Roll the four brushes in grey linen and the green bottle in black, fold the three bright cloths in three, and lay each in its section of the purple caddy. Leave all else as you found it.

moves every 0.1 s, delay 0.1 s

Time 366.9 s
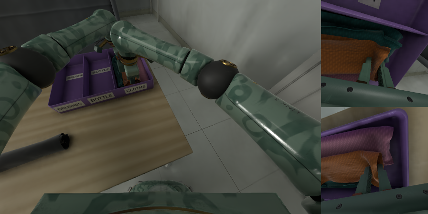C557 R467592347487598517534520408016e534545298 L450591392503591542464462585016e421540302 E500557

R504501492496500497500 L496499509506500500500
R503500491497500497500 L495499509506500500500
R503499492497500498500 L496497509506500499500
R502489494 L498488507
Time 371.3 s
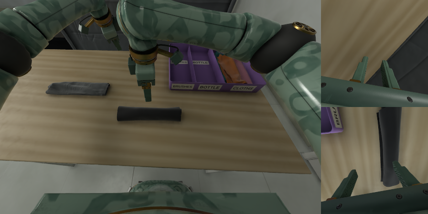C557 R491575313498600503504503400081e563529303 L447572387503593537464466587030e416529301 E500557

R509512479498506499500
R507513483498505499500
R504508490499503499500
R502503496
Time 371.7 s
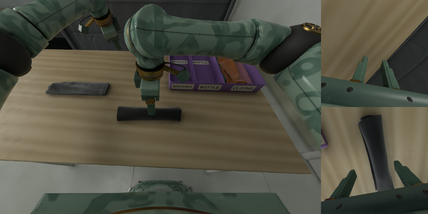C557 R494580305500600500496500400086e566530303 L447572387503593537464466587030e416529301 E500557

hold
hold
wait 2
R499499500
R498500500
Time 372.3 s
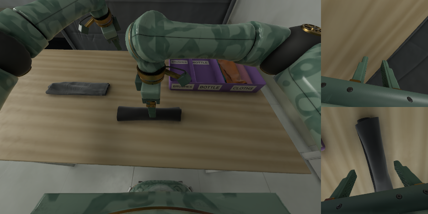C557 R494581305500600500496500400086e566530303 L447572387503593537464466587030e416529301 E500557

hold
hold
hold
R501505497500500500497
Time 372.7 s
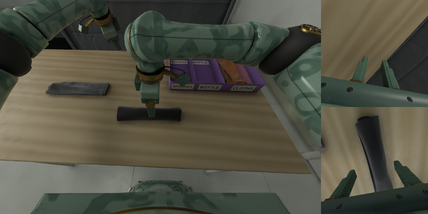C557 R494581305500600500496500400086e565530303 L447572387503593537464466587030e416529301 E500557

R501512496500499500500e501513500
R501515496500499500496e501516500
R500514497500499500495
R500513497
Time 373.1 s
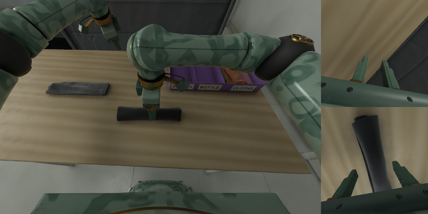C557 R494586303500600500497500400078e566535303 L447572387503593537464466587030e416529301 E500557

R500513498
R500513498
R500513499500500500496
R500513499
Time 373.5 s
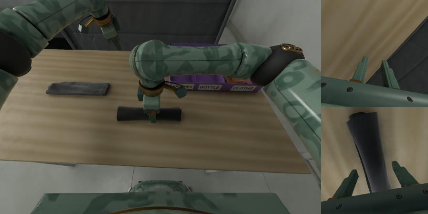C557 R494592303500600500497500400074e566539303 L447572387503593537464466587030e416529301 E500557

R500511499
R500506499
hold
hold
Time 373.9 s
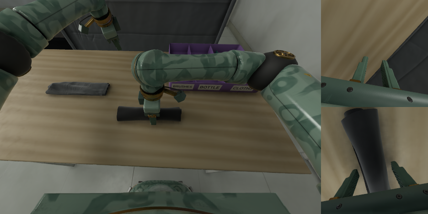C557 R494596303500600500497500400074e566542303 L447572387503593537464466587030e416529301 E500557

R500499500500500500494
hold
R500500499500500500495
R500500499
hold
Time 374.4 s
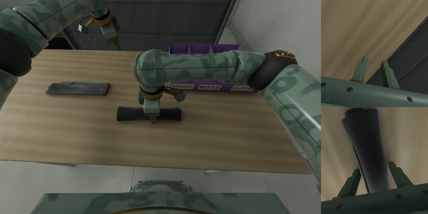C557 R494596303500600500497500400065e566543303 L447572387503593537464466587030e416529301 E500557

R500499500500500500494
hold
R500499499500500500497
R500499499500500500494
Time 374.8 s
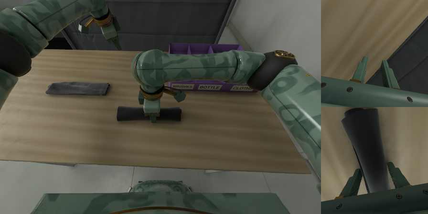C557 R494596303500600500497500400056e566542302 L447572387503593537464466587030e416529301 E500557

R500499499501500500494
R500500500501500500494
R500500500500500500494
R500500499500500500494
